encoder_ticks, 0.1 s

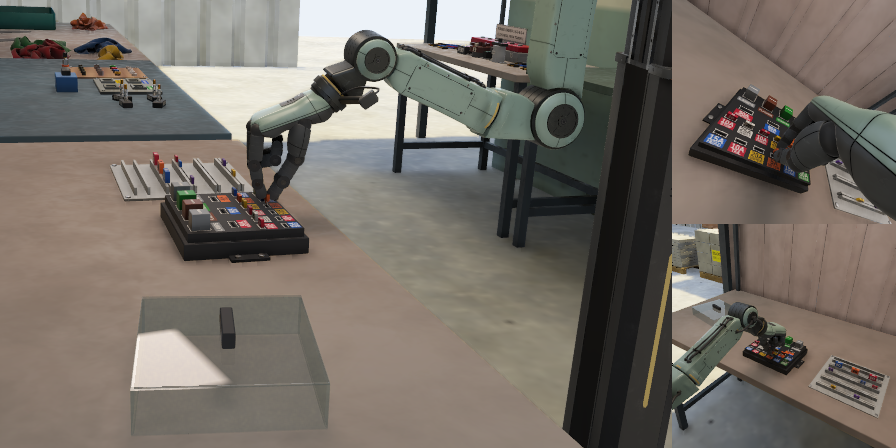R joints -17 -5 118 -5 -68 8, 542 146 917, 14 4 -99, 98 17 14, 0, tips 20 48 149, 23 67 150, 8 54 76, -14 52 68. Torso joints 725. Base. Camera 464 1461 1269, -2 -96 -29, -100 1 6
1852,1986,3390,1991,1278,2137,0,20,48,149,23,67,150,8,54,76,-14,52,68,725,0,0,2048

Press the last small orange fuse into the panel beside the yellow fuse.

1856,1950,3395,1995,1366,2126,0,23,63,144,25,52,145,8,54,75,-14,52,68,725,0,0,2048
